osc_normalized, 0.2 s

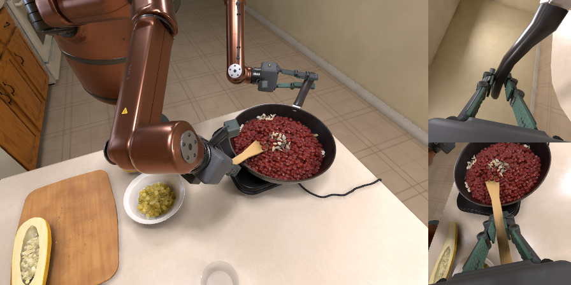R 659 -383 1081, 18 57 -80, 94 -35 -3, 18. L 791 86 1071, 98 20 1, 1 2 -100, 25. Camera 760 -699 1548, -27 60 -75, 92 40 -1

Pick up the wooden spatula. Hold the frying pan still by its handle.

[-0.046, -0.066, 0.088, -0.059, -0.007, -0.015, 0.99, 0.000, 0.000, 0.000, 0.000, 0.000, 0.000, 0.99]
